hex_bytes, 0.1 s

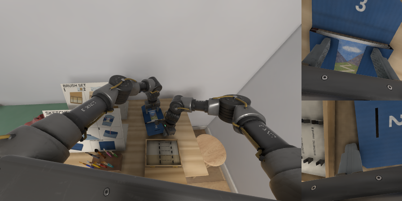R 99 707 285, -16 97 -18, -32 12 94, 0. L 12 694 478, 0 100 0, 97 0 24, 80. Base. Camera 1503, 0 76 65, 100 0 0

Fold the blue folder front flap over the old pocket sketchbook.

7FE81C7EC800800800FFF800800800800800800455800800800
